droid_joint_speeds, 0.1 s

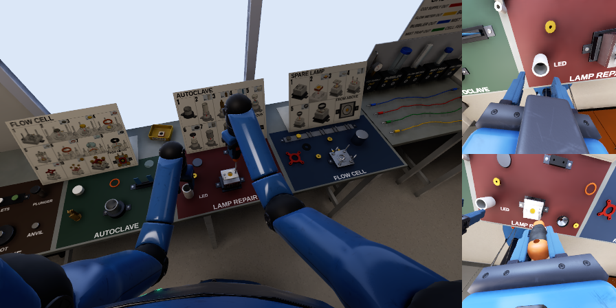R joints -24 35 76 0 -112 166, 578 10 240, -1 0 -100, 63 -78 0, 32. L joints 0 10 92 0 -102 -2, 496 214 112, 0 1 -100, -4 -100 -1, 56. Torso joints 845. Base. Camera 102 4 910, 57 3 -82, 6 -100 0

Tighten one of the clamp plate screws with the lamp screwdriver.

[0.01, 0.00, 0.00, -0.02, 0.00, -2.08, 1.00, 0.00, 0.00, 0.00, 0.00, 0.00, 0.00, 0.41, 0.001, 0.000, 0.000, 0.00]
